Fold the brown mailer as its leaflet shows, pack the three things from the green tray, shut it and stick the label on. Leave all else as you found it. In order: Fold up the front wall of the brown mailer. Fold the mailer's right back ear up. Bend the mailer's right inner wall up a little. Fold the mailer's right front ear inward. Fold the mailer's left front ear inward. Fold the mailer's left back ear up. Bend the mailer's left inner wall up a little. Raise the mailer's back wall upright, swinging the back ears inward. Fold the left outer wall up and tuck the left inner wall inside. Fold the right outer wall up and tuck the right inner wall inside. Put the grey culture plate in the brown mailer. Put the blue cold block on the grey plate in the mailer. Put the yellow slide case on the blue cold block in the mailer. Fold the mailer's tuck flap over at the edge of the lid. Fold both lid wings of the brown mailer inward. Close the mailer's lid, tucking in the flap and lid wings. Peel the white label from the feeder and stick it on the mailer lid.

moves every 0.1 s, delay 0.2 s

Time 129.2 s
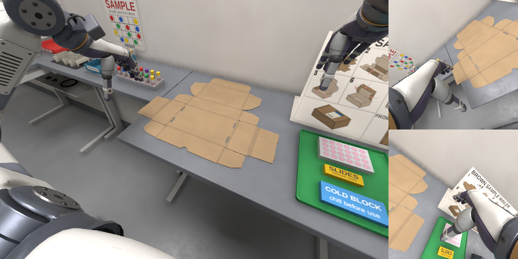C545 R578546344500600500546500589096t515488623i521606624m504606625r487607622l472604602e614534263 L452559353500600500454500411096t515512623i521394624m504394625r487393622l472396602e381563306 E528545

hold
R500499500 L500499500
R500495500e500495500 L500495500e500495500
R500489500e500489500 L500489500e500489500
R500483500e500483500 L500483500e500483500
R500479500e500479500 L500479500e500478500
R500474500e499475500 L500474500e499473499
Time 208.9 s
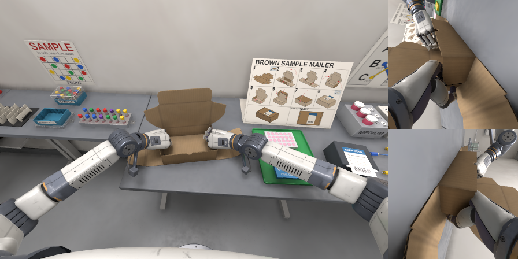C550 R520649362487561578401494488000t515538624i520550625m504552624r487553622l472554610e611600278 L466650356493580559401500488000t513467608i520453605m507453564r490456555l478458551e389610268 E503550

Rl501495498 L499511501
hold
Rt502522491i496489495m500495498r500496498l501497499
R502504501t500508497i498497498m500499499r500499499l500499500
R502503500t500499500i500501500m500501500r500501500l500501500
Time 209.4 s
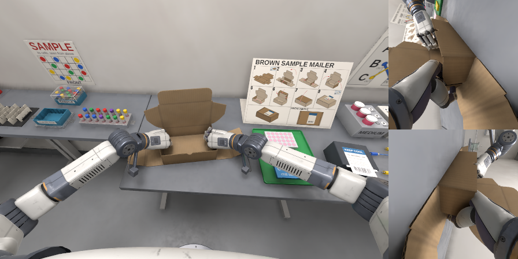C550 R520649362487561578401494487000t516538624i524550625m504552624r488553622l472553610e611600278 L466650356493580559401500488000t513467608i520453605m507453564r490456555l478458551e389610269 E503550

R502502499t500497500i501503500m500503500r500503500l500502500
R502501498t500499500i501501500m500501500r500501500l500501500
R502500498t500498500i501502500m500502500r500502500l500502500
R502500498t500495500i501509500m500506500r500508500l500513500
Ri499511500m500507500r500507500l501511499
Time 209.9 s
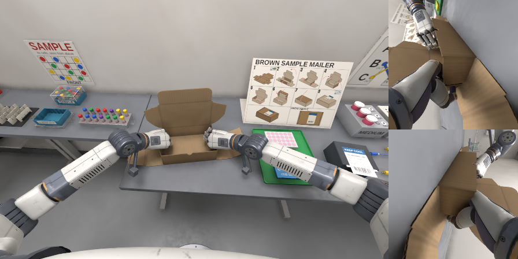C550 R521648361487561578401494488003t515536624i525553625m504555625r487555622l472556610e611600277 L466650356493580559401500488000t513467608i520453605m507453564r490456555l478458551e389610268 E503550

Ri497508500l501508499
Ri498503501m500503501l501501499
Rt500505501i497497501m500497501r500494500l500494500
Rt500505500i498496500l500495500
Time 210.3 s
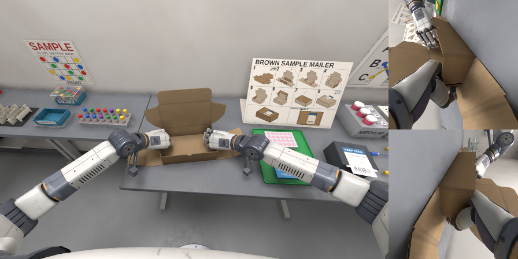C550 R521648361487561578401494488016t515531624i523563625m504561625r487562622l473566609e612600276 L466650356493580559401500488000t513467608i520453605m507453564r490456555l478458551e388610268 E503550

Ri498494500m500495500r500494500l500495500
Rt500499500i500494500m500494500r500494500l500494500
Ri500494500m500495500r500499499l500494500
Ri500493500m500495500l500494500
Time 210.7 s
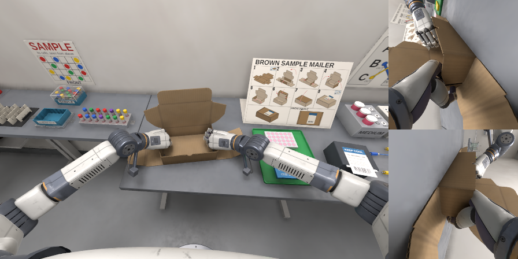C550 R521648361487561578401494488008t515535624i521558626m504557625r487557622l473561609e611601276 L466650356493580559401500488000t513467608i520453605m507453564r490456555l478458551e389610268 E503550

Rt501507498i500496498m500499499r500497499l500494500
R500502502t502519494i499492496m500496497r501498499l500497499
Rt503528488i499488493m501494496r501497499l501497499
Rt503528487i499487493m501493496r501496498l501496499
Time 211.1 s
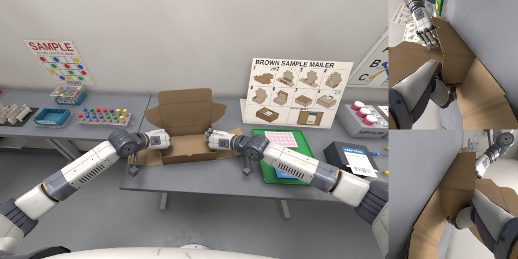C550 R521648361487561578401494488002t515536624i521551625m504553625r487555622l472554610e612601276 L466650356493580559401500488000t513467608i520453605m507453564r490456555l478458551e389610268 E503550

Ri499487494l501497499
Rt503526488m500493496l501496499
hold
Rl502496499
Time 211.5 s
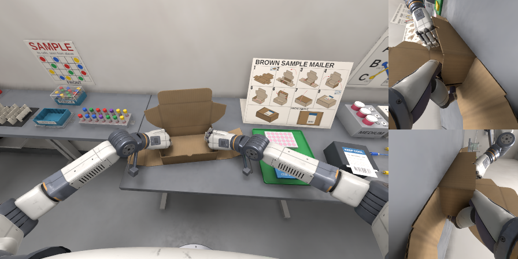C550 R521648361487561578401494488000t516539623i522551624m505553624r488554621l472554610e611601276 L466650356493580559401500488000t513467608i520453605m507453564r490456555l478458551e389610268 E503550

Rm500493497
hold
Lt503494497i500501499m500501500
Lt500499500i500501500m500500501
Lt500502500i500498501m500500501
Lt500504499i499496501m500501500
Lt502508500i498486502m500501502r500502502l500501501
Lt504507500m500503505r500502504l500500503
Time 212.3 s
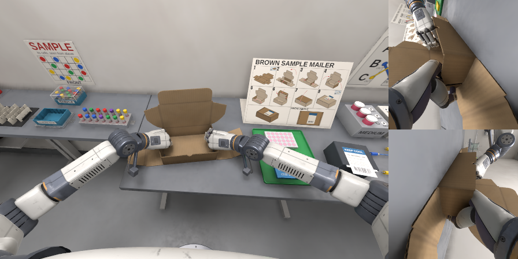C550 R521648361487561578401494488000t515539623i522550624m504552625r488554621l472553610e612601276 L466650356494581559401501488002t512469608i520452605m507453564r490456555l478458551e389610268 E503550

Lt507505499m500501504r500502508l500501504
Lt507501497i500496501m500503505r500504511l501502506
Rl503496498 L500497500497499498500t506501497i499496501m500501505r500502513l501502505
L502481496493497496500t504500497r500501511l501500503
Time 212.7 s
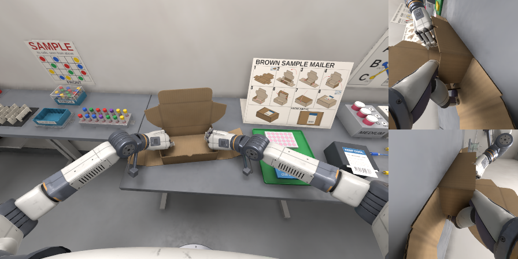C551 R521648360487561578401494488000t515539623i522551624m504552625r488554621l472553610e612600276 L466652355494581558401501488015t516477608i518439607m507456569r490459561l478460555e389610268 E503550

L502468494490496495500t502502498i499496500m500499503r500499508l501500502
L503462493490496495500l500500502
Rl501499499 L498463493489496495500t500502499i500496500r500500503l500501501
L490468492489496495500t498499501r500500497
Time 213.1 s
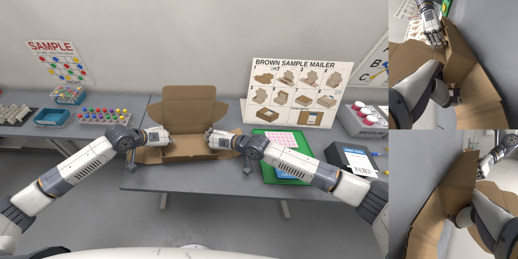C551 R521648360487561578401494488000t516539623i522551624m504552624r488553621l474551609e612600276 L466642353496587549401505484018t520479605i517435608m507456574r490459573l479460559e387607270 E503550

L475474493489496495500t497498501i500496500r500501494
L460481492490496495500r500501493
L450491494490496495500t498500501i499496500r500501497
Rl501500500 L449502496489497496500r500500498
